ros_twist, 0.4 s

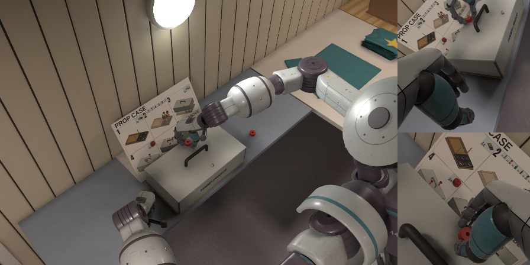R 770 144 932, 0 -1 -100, 94 33 -1, 27, tips 21 34 152, 30 78 154, 5 84 154. L 591 492 969, 1 0 -100, -71 70 -1, 34, tips 21 -31 154, 30 -85 155, 6 -86 155. Base. Camera -2 802 2230, 46 -44 -77, -68 -73 0

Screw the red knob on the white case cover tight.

right_twist: {linear: {x: -0.005, y: -0.004, z: 0.001}, angular: {x: 0.01, y: -0.02, z: 1.36}}
right_gripper: {position: 0.030}
right_thumb: {thumb_x: 0.000, thumb_y: -0.002, thumb_z: 0.003}
right_index: {index_x: 0.000, index_y: 0.008, index_z: 0.003}
right_middle: {middle_x: 0.002, middle_y: 0.000, middle_z: 0.003}
left_twist: {linear: {x: 0.000, y: 0.000, z: 0.000}, angular: {x: 0.00, y: 0.00, z: 0.00}}
left_gripper: {position: 0.034}
left_thumb: {thumb_x: 0.000, thumb_y: 0.000, thumb_z: 0.000}
left_index: {index_x: 0.000, index_y: 0.000, index_z: 0.000}
left_middle: {middle_x: 0.000, middle_y: 0.000, middle_z: 0.000}
cmd_vel: {linear: {x: 0.000, y: 0.000}, angular: {z: 0.000}}
